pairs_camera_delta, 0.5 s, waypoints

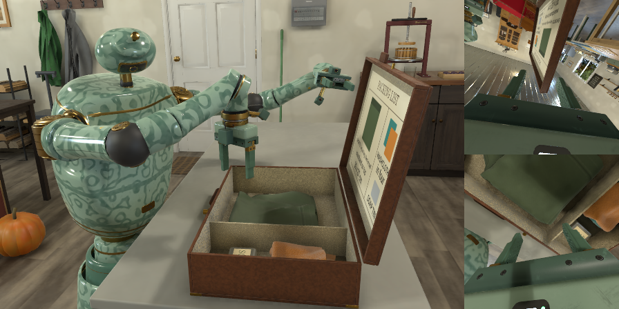R 13 38 1021, 4 95 31, 69 20 -70, 80. L 344 -218 1263, 5 35 -94, 99 12 10, 60. Base. Camera 546, -4 -95 -31

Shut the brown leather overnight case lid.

R: position x=-1 y=+1 z=-1 rotation rx=+0.1 ry=+0.0 rz=+0.0 | L: position x=-1 y=+0 z=-1 rotation rx=+0.1 ry=+0.0 rz=+0.0 | base forward=-2 left=+22 turn_left=-1.5
